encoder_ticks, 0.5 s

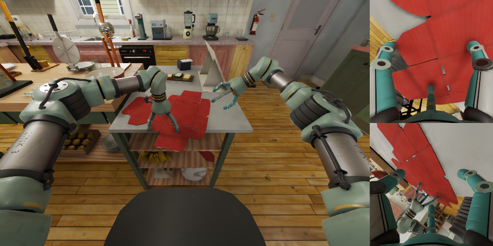R joints 89 29 -77 42 -89 96 -34, 687 -180 933, 14 68 -72, -93 -15 -32, 114, tips 0 -65 146, 56 33 146, -56 33 146. L joints 97 22 -98 77 -114 102 21, 578 105 853, 1 -3 -100, 100 -4 1, 142, tips 0 83 146, 71 -43 146, -70 -41 147. Torso joints 243. Base. Head 0 42. Camera 109 -1 1285, 74 0 -67, 0 -100 0
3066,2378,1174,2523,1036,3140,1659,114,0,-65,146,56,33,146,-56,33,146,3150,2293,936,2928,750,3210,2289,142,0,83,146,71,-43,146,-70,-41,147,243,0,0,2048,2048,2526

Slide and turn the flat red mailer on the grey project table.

3066,2380,1175,2527,1036,3139,1662,115,0,-65,146,57,33,146,-57,33,146,3169,2286,928,2919,755,3238,2296,137,0,75,149,72,-36,147,-63,-40,149,243,0,0,2048,2049,2526
